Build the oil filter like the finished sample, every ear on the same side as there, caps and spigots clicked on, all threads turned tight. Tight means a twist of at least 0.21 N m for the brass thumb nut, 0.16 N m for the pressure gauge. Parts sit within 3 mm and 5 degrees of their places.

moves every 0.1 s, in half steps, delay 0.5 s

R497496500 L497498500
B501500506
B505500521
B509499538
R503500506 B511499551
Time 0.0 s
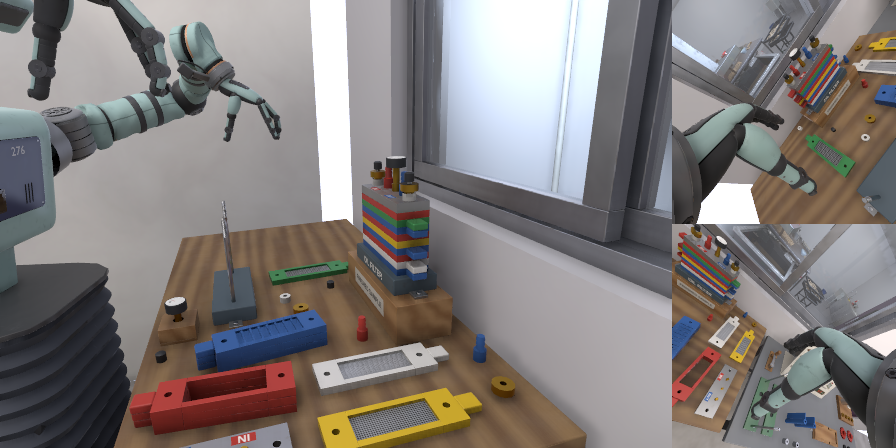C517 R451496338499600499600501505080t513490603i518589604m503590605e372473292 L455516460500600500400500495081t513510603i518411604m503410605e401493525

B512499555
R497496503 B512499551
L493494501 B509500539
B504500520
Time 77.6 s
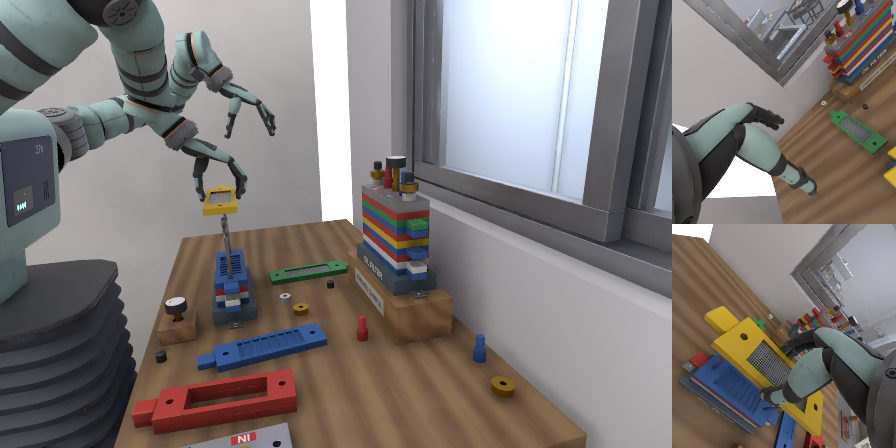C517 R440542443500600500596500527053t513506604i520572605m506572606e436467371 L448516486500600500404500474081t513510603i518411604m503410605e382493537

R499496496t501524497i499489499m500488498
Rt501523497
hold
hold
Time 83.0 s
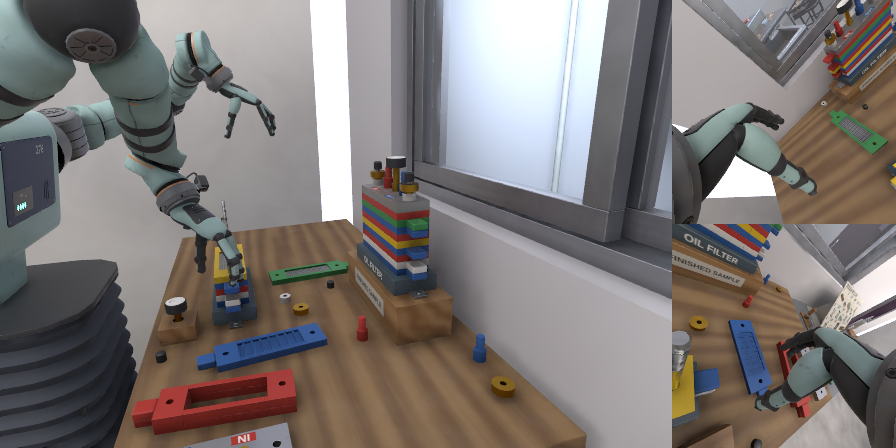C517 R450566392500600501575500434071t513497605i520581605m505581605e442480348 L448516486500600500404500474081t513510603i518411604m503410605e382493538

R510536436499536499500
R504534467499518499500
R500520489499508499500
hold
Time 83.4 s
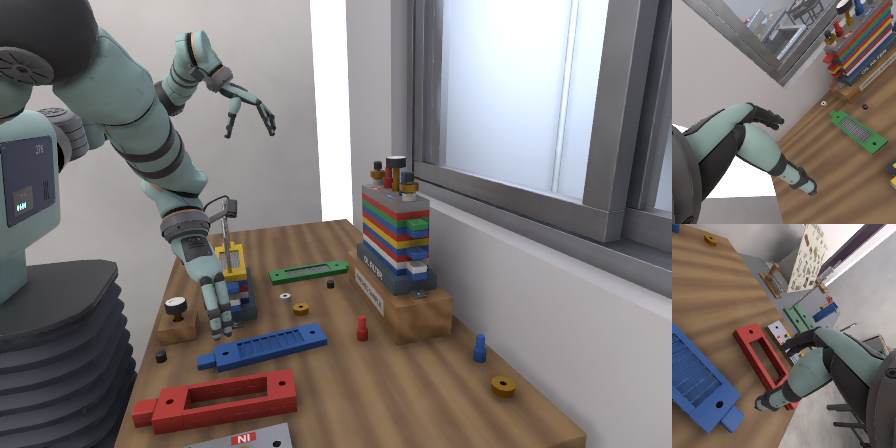C517 R455573369500600500538501408071t513497605i520581605m505581605e439485332 L448516486500600500404500474081t513510603i518411604m503410605e382493538

hold
hold
hold
R499498499
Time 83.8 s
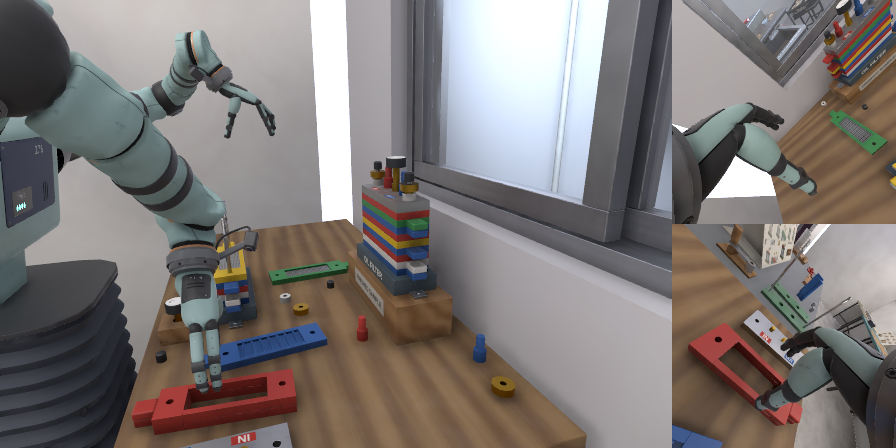C517 R457580360500600500521500402071t513497605i520581605m505581605e438490327 L448516486500600500404500474081t513510603i518411604m503410605e382493537

hold
hold
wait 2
R497496500
R499496501
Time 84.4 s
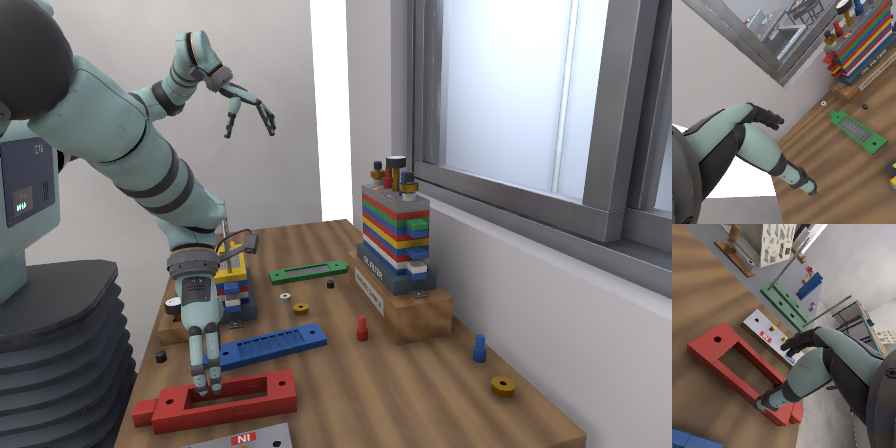C517 R457580360500600500521500402071t513497605i520581605m505581605e438490328 L448516486500600500404500474081t513510603i518411604m503410605e382493537

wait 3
R497514500
R497528500
R497532500
R497532500
R497528500
R499522499
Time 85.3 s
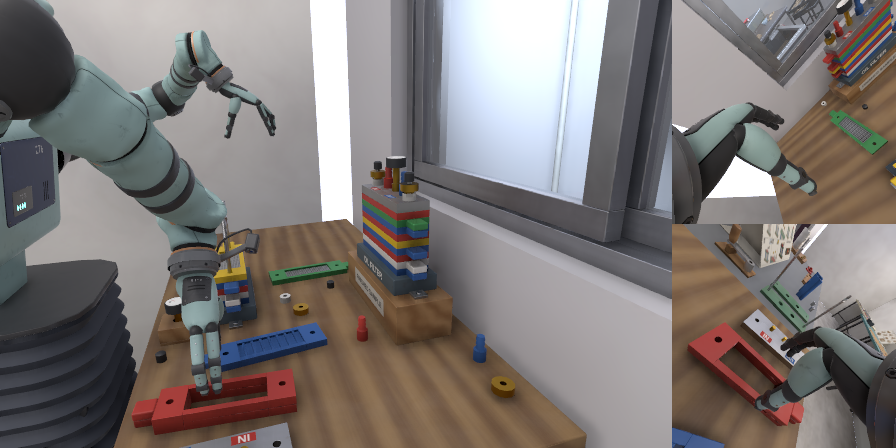C517 R457582360500600500521500402071t513497605i520581605m505581605e439491328 L448516486500600500404500474081t513510603i518411604m503410605e382493537

R497512500
hold
hold
R499498499
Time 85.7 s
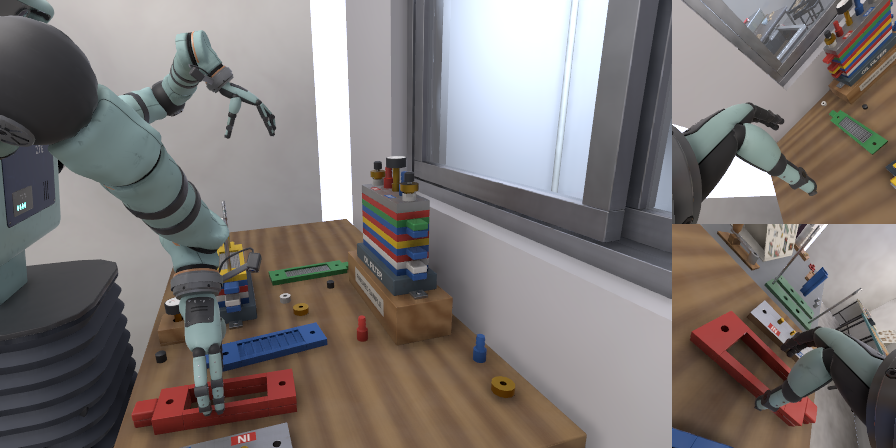C517 R456589360500600500521500402071t513497605i520581605m505581605e441496330 L448516486500600500404500474081t513510603i518411604m503410605e382493537

hold
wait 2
Rt500505500i500495500m500495500
R499498501t500511500i500489500m500489500
Rt500506501i500498501m500497500
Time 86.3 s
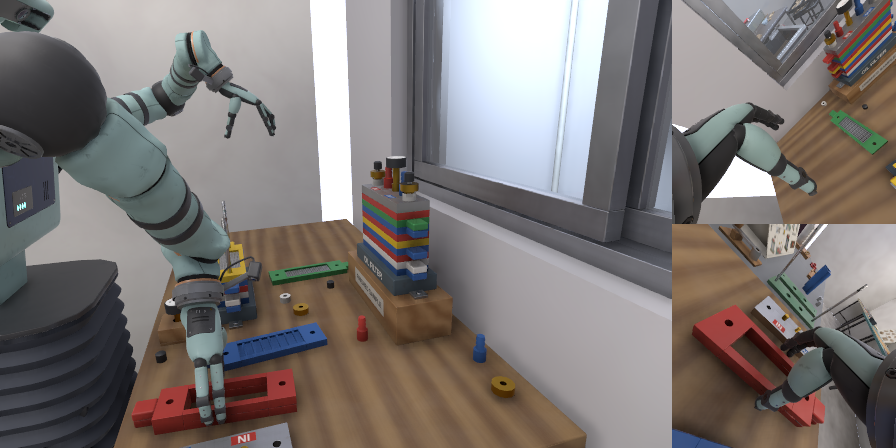C517 R456591360500600500521500402071t513497605i520581605m505581605e442498330 L448516486500600500404500474081t513510603i518411604m503410605e382493537

Rt501524498i499489500m500489498
R499498499t503543489i498479497m500480495
Rt505552479i498471494m499472492
hold
Rt505549479i498471494m499472492
R497494500t504544484i498475496m500476494
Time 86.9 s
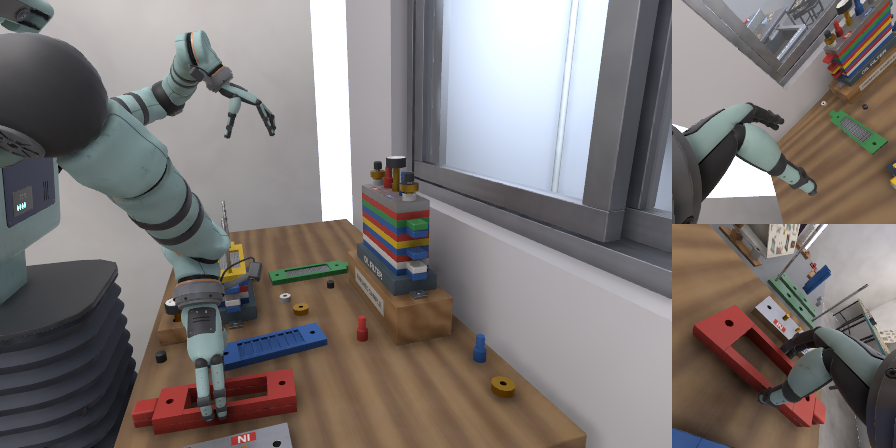C517 R457591361500600500521500402057t513505605i520575606m505574605e442498331 L448516486500600500404500474081t513510603i518411604m503410605e382493537

R497488500t503537489i499479497m500480496
R499472501t502530493i499483498m500484497
R497452506500504500500t501522496i499488499m499488498
R492426523500512500500t501514498i499492499m499492499
R489406542500522500500t501508500i499496500m500495500
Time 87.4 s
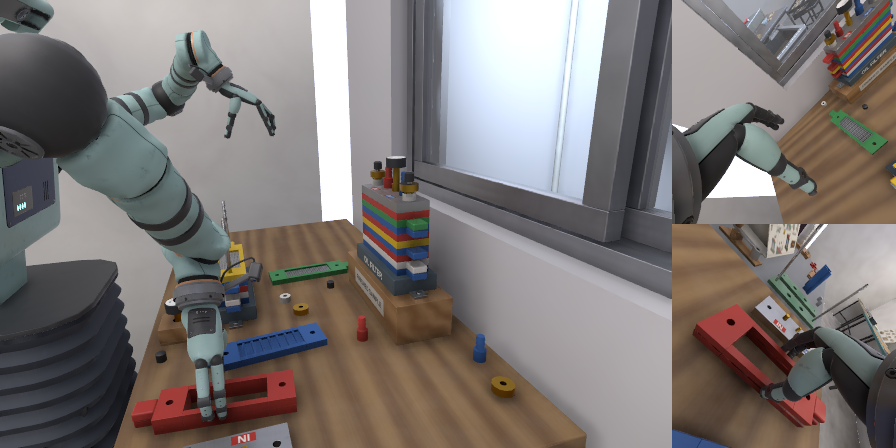C517 R457591360500600500521500402051t513509605i520573606m505573605e442498331 L448516486500600500404500474081t513510603i518411604m503410605e382493537

R486404562499532501500t500506500i500497500m500496500
R484410575500538503500t500505500i500498500m500497500
R484414581501542501500t500511499i500495500m500495499
R484414581500542500500t501522497i499490499m500489498
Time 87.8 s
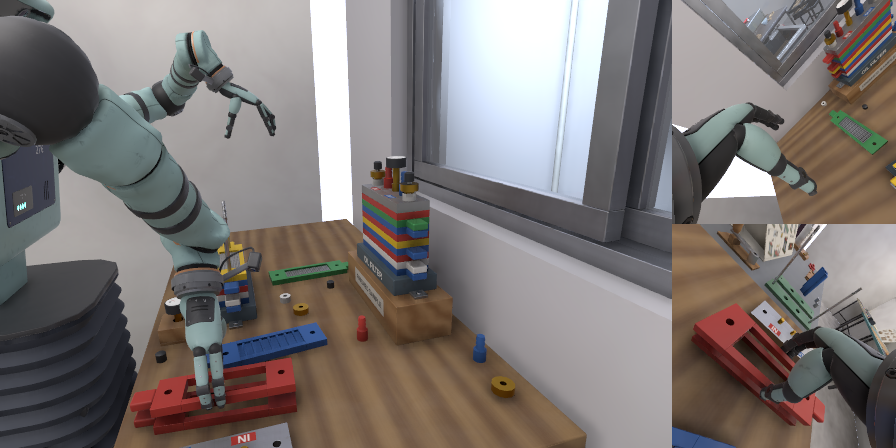C517 R456584362500600500518500402052t513508605i520573606m505573605e440492330 L448516486500600500404500474081t513510603i518411604m503410605e382493537

R483414582500542500500t502534493i499483499m500483497
R482414583500544500500i499483498m499483496
R480420585501546501500t502532493
R480432590501548501500t502528495i499486499m499485497
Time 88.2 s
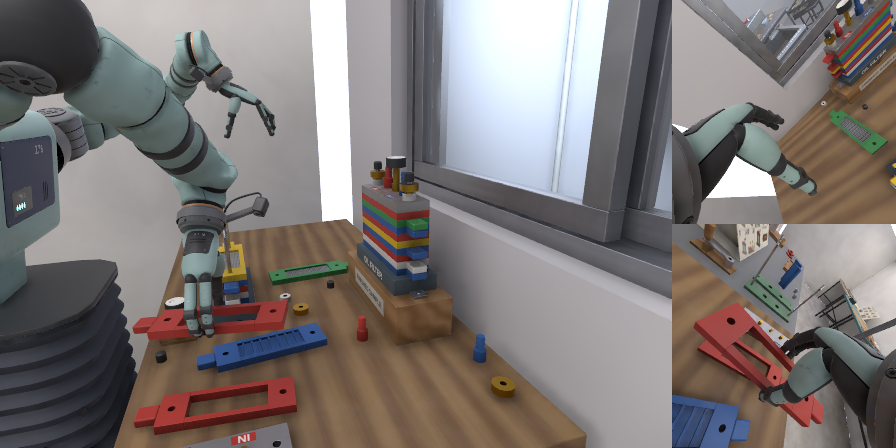C517 R454564375500600500494500400054t513506605i520573605m505573605e441483339 L448516486500600500404500474081t513510603i518411604m503410605e382493537

R479454600500554500500t502523497i499489499m500488498
R476474609500558500500t501517498i499492500m500491499
R477490613503560500500t501513499i500494500m500493499
R477500613503560500500t500510500i500495500m500495500
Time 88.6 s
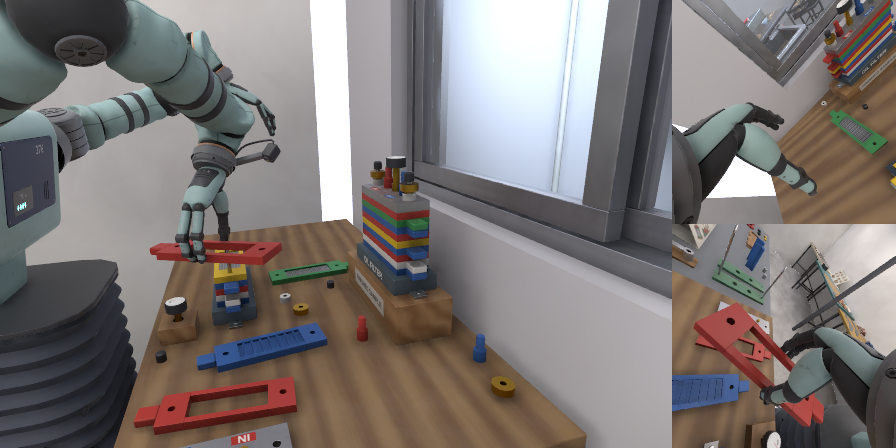C517 R450546393500600500462500408052t512507605i520572605m505572605e442477352 L448516486500600500404500474081t513510603i518411604m503410605e382493537

R476506609503558500500t500509500i500495500
R477510602503556500500t501515499i500493500m500492499
R482518575503542500500t501525496i499489499m500488497
R489524545503526500500t503536492i499483498m499483496
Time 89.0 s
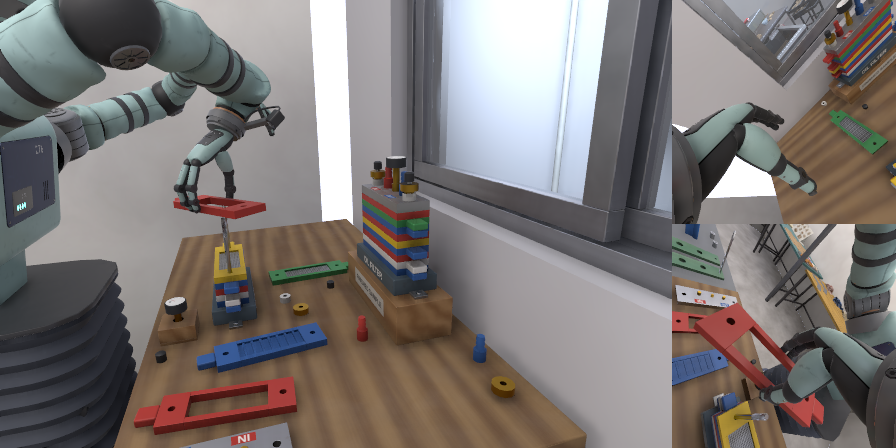C517 R446537416500600499428499431052t513507605i520572605m505572605e444482368 L448516486500600500404500474081t513510603i518411604m503410605e382493537

R496516518501512499500t502534492
Rt502531494i499485499m499485497
Rt502527495i499487499m500486497
Rt501521497i499490499m500489498
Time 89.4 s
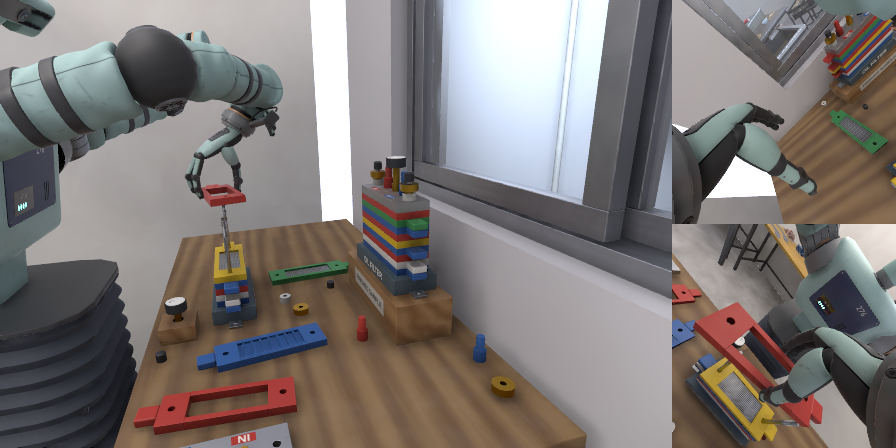C517 R441539439500600500406500466053t513506605i520572605m506572605e446493381 L448516487500600500404500474081t513510603i518411604m503410605e382493537

Rt501516499i499492500m500492499
Rt500512499i500494500m500494499
Rt500509499i500496500m500495499
Rt500511499i500495500
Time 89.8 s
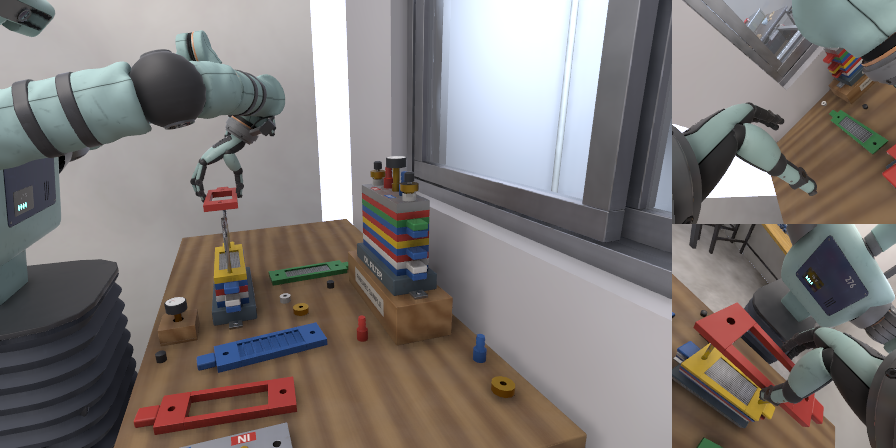C517 R440542443500600500404500473052t513507605i520572605m505572605e446495382 L448516486500600500404500474081t513510603i518411604m503410605e382493537

Rt501518499i499492500m500491499
Rt502526497i499488499m500488498
Rt502526496m499487498
Ri499487499
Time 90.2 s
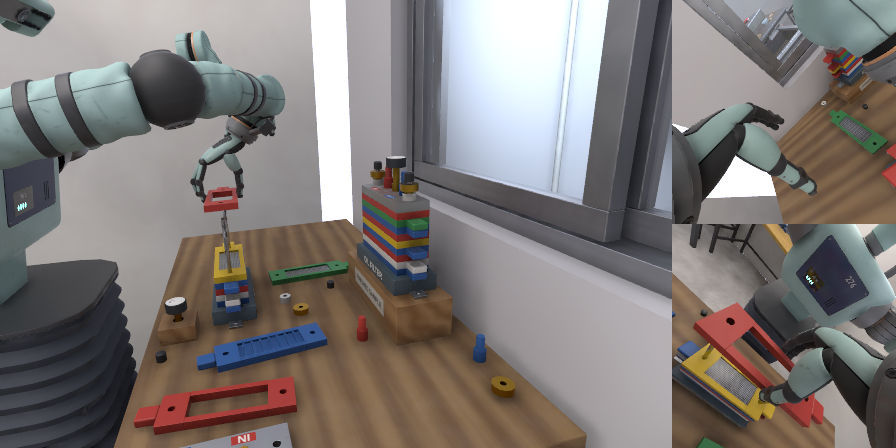C517 R440542443500600500404500473053t513506605i520572605m505572605e446495382 L448516487500600500404500474081t513510603i518411604m503410605e382493538

Ri499488499
R497498494t501524497m500488498
Rt501522497i499489499
Rt501520497i499490499m500489498
Rt501519498i500491500m500490499
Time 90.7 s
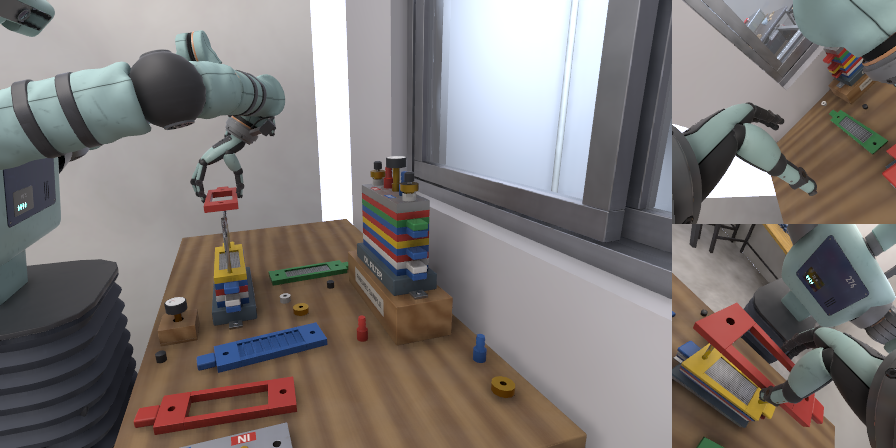C517 R440542443500600500404500473052t513507604i520572605m505572605e446495382 L448516486500600500404500474081t513510603i518411604m503410605e382493538

Rt501518498m500491498
R497498497501500501500t501517499i500492500
R497504497504498501500
R499508496504498501500t501520498i499491499m499490498
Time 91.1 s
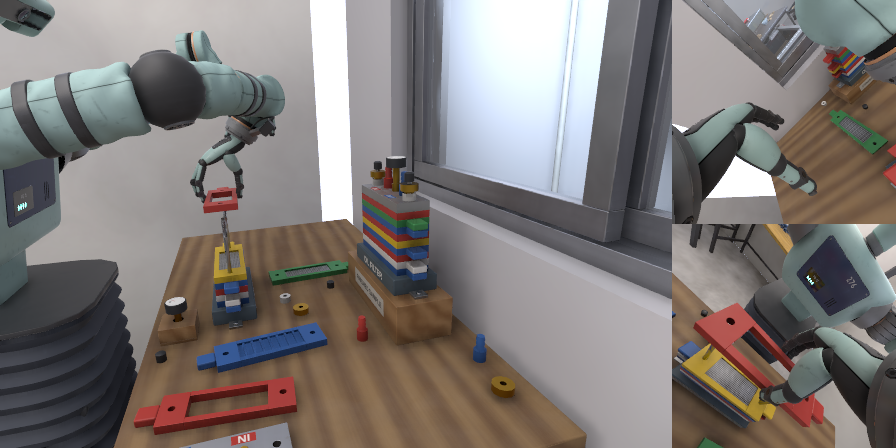C517 R440542443500600500404500473052t513507604i520572605m505572605e446495382 L448516486500600500404500474081t513510603i518411604m503410605e382493538

R499506496t501525496i499489499m499488498
R499504496501500501500t502528495i499487499m500487498
R497506497
R497506497t501525496i499488499m500488498e501514501
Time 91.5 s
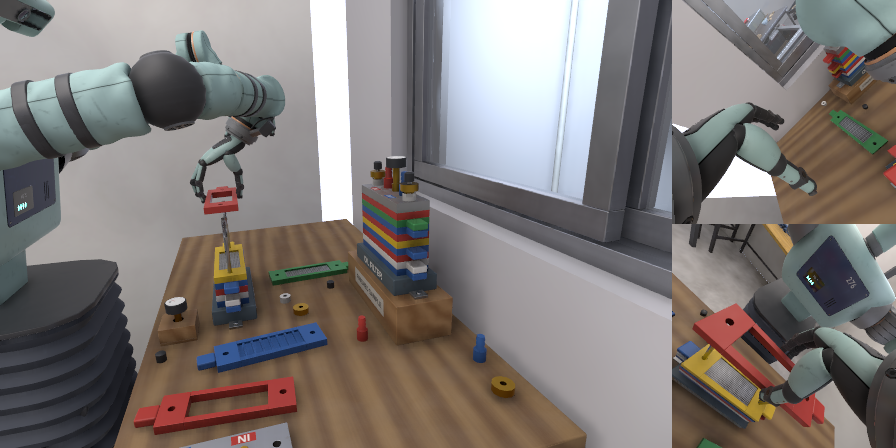C517 R440543443499600501404500473053t513506605i520572606m506571605e446496381 L448516487500600500404500474081t513510603i518411604m503410605e382493538

R497506497t501522497i499489499
R497508497t501519498i499491499m499490498
R497508497t501515499i499492500m499492499
R499506499t501513499i500494500m500493499
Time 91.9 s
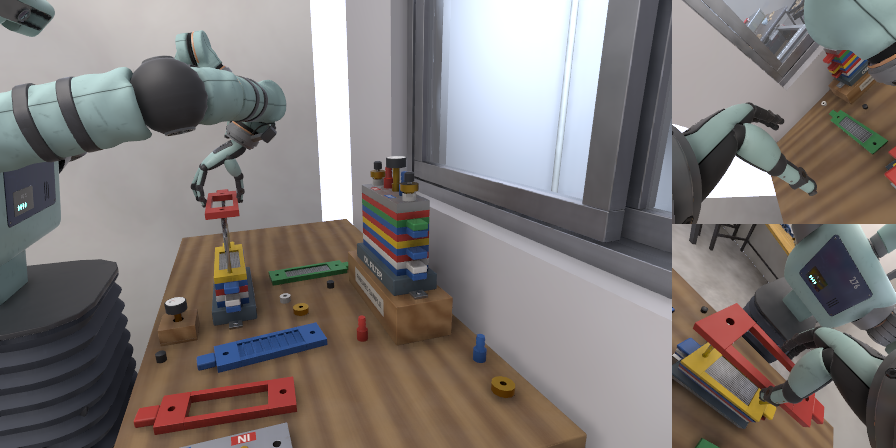C517 R440545443498600503404499472052t513507604i520572605m506572605e447498381 L448516486500600500404500474081t513510603i518411604m503410605e382493538

R499506499i500493500
R497506497t501520498i499491500m500490499
Rt501524497i499489499m499488498
R499498496i499488499
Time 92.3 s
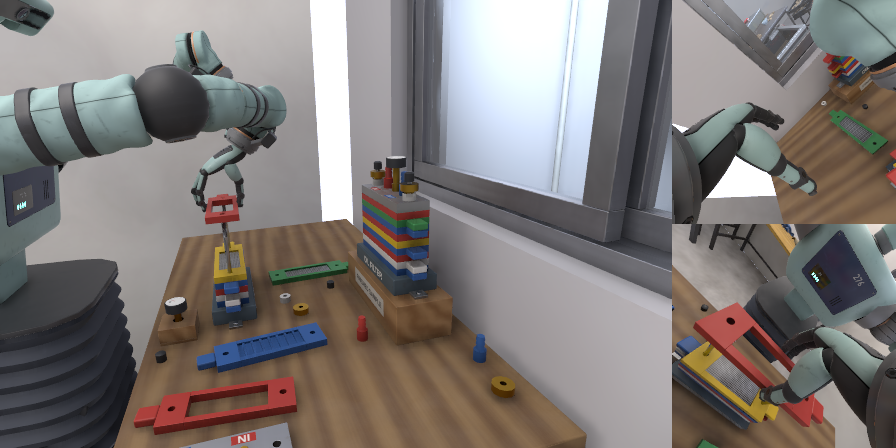C517 R440547443498600503404499472053t513506605i520572605m505572605e447500381 L448516486500600500404500474081t513510603i518411604m503410605e382493538

hold
Rt501523497
R499500499t501522497i499490499
R499516499m500489498
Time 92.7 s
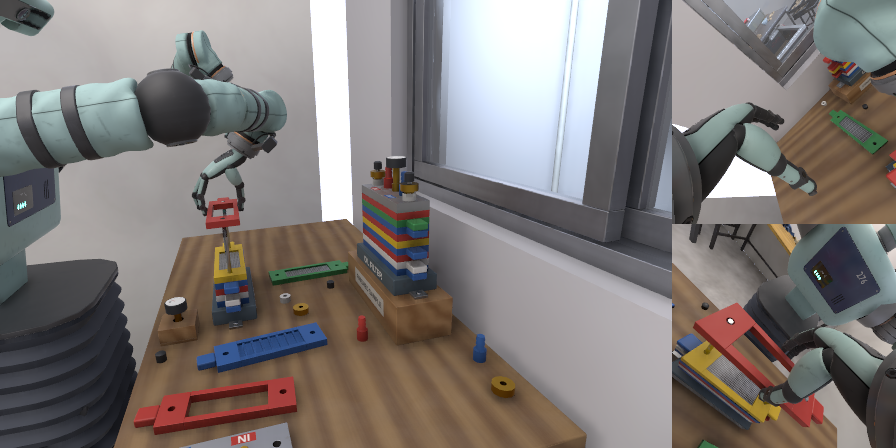C517 R440549443498600502404499472052t513507604i520572605m505572605e447501381 L448516486500600500404500474081t513510603i518411604m503410605e382493537

R497534497t500521498
R497550497i500490500m500490498
R499562496t500520498
R499560496
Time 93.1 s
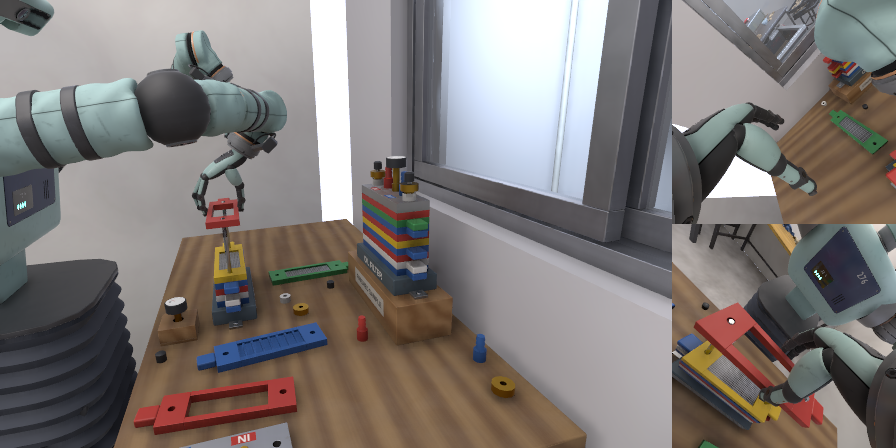C517 R440549443498600503404499472052t513506604i520572605m505572605e447501381 L448516486500600500404500474081t513510603i518411604m503410605e382493538

R497550497t501522497m500489498
R499534499t502525496i499489499m500488497
R499524499t501519498i499491499m500491498
R497520497t500506500i500497500m500497500
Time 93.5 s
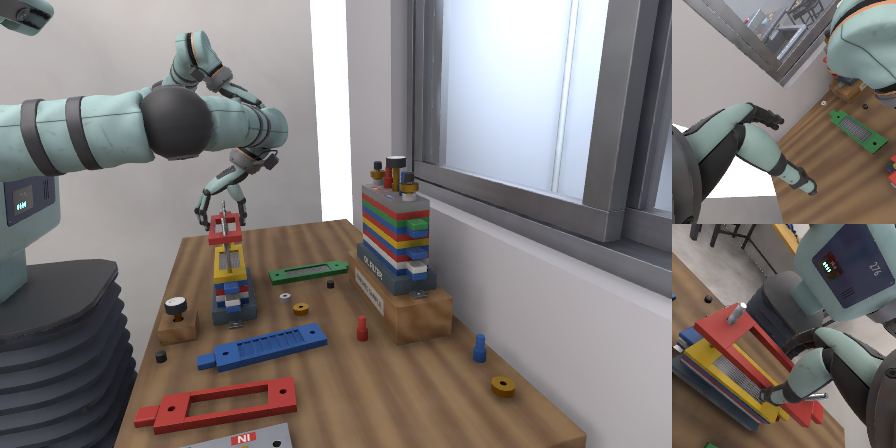C517 R440560443498600502404499472052t512506605i520572605m505572605e448507381 L448516486500600500404500474081t513510603i518411604m503410605e382493537

R497516497t500499500i500501500m500501500
Rt500499500i500501500m500501500
Rt500498500i500502500m500502500
Rt500498500i500502500m500502500
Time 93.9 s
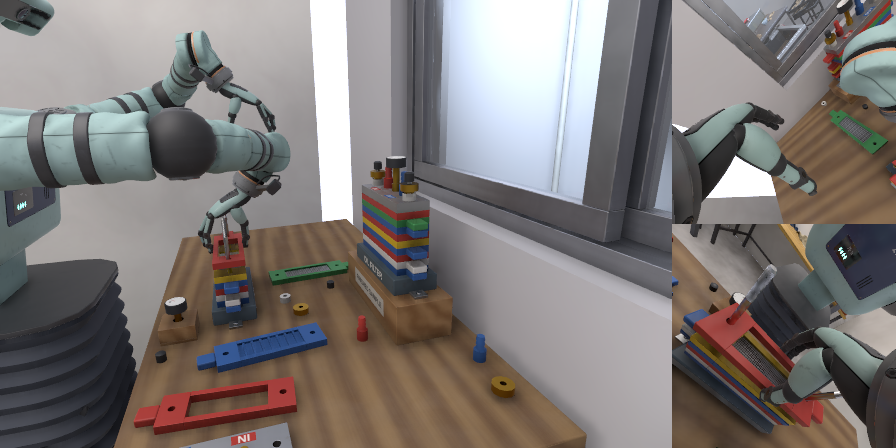C517 R440570443498600502404499472052t512507604i520572605m505572605e447513382 L448516486500600500404500474081t513510603i518411604m503410605e382493538

Rt500495500i500506500m500506500
Rt500494500i500506500m500507500
Ri500505500
R497494497
R497474497
